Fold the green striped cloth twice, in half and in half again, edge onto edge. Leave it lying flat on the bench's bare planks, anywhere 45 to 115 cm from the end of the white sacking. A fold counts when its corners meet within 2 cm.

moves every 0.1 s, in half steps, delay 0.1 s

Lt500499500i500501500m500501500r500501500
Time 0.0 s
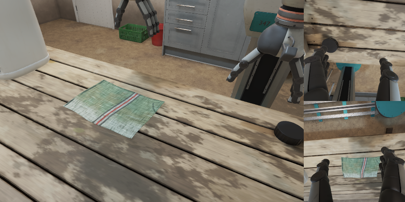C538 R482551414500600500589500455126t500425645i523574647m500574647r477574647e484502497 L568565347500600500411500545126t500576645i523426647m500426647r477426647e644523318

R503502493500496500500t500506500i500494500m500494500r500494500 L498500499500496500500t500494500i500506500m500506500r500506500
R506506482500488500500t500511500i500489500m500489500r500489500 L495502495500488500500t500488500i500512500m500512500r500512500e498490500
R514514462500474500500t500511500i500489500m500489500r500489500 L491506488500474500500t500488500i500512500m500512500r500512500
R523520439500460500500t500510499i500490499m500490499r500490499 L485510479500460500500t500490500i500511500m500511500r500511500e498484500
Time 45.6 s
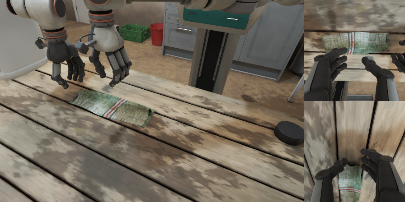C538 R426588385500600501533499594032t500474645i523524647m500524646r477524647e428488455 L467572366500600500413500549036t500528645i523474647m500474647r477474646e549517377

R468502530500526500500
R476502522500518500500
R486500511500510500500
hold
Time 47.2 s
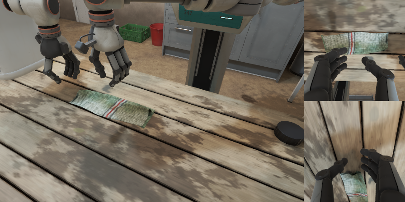C538 R419589391500600500549500587032t500474645i523524647m500524646r477524647e422486461 L467572366500600500413500549036t500528645i523474647m500474647r477474646e550517373

R509498496
L503500497
L502500500
hold
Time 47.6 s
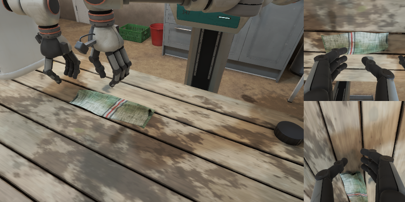C538 R420588391500600500549500587032t500474645i523524647m500524646r477524647e421485461 L467572366500600500413500549036t500528645i523474647m500474647r477474646e550517372

hold
hold
L497514497500498500500
L495530495500494500500
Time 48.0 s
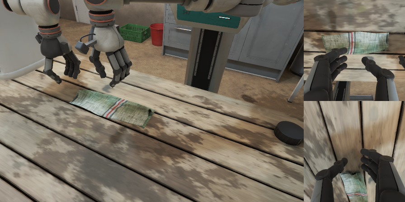C538 R420588391500600500549500587032t500474645i523524647m500524646r477524647e421485461 L467572366500600500413500549036t500528645i523474647m500474647r477474646e550517372

L492548494500492500500
L492562492500490500500
L492568494500488500500
L493566497500488500500
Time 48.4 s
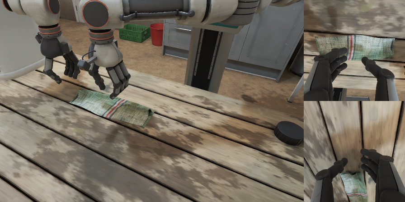C538 R420588391500600500549500587032t500474645i523524647m500524646r477524647e421485461 L465584364500600500410500543036t500528645i523474647m500474647r477474646e548522374

L498550499500492500500
L500534498
L500524500
L500516500
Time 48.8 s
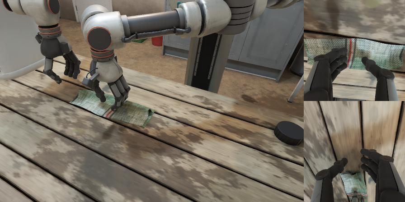C538 R420588391500600500549500587032t500474645i523524647m500524646r477524647e421485461 L465594364500600500408500539036t500528645i523474647m500474647r477474646e547528376

L500512500
L500510500
hold
hold
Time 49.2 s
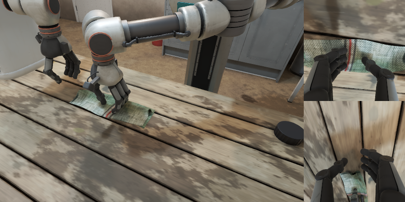C538 R420588391500600500549500587032t500474645i523524647m500524646r477524647e421485461 L465596364500600500408500539036t500528645i523474646m500474647r477474646e546530377

Lt500495500i500505500m500505500r500504500
hold
Lm500505500r500504500
Lt500495500i500505500m500505500r500504500
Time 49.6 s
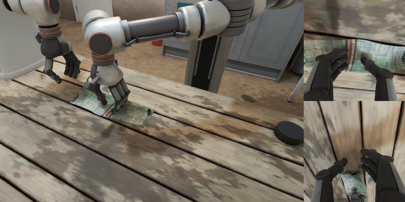C538 R420588391500600500549500587032t500474645i523524647m500524646r477524647e421485461 L465596364500600500408500539030t500525645i523477646m500477647r477477646e546530377

Lt500495500i500505500m500505500r500504500
Lt500495500m500505500r500504500
Lt500495500i500504500m500505500r500504500
Lt500495500i500504500m500505500r500504500
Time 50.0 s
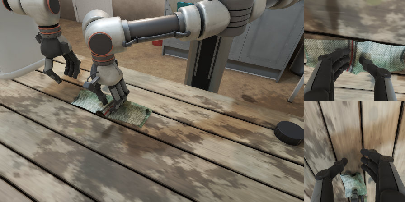C538 R420588391500600500549500587032t500474645i523524647m500524646r477524647e421485461 L465596364500600500408500539020t500520645i523482646m500482647r477481646e546530377

Lt500495500i500504500m500505500r500504500
Lt500495500i500504500m500505500r500504500
Lt500495500i500504500m500505500r500504500
Lt500495500i500504500m500505500r500504500
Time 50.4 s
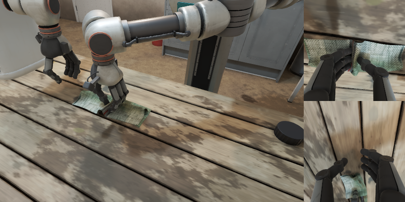C538 R420588391500600500549500587032t500474645i523524647m500524646r477524647e421485461 L465596364500600500408500539010t500515645i523487646m500487647r477486646e546530377

Lt500495500i500504500m500505500r500504500
Lt500495500i500504500m500505500r500504500
Lt500495500i500504500m500505500r500504500
Lt500495500i500504500m500506499r500504500
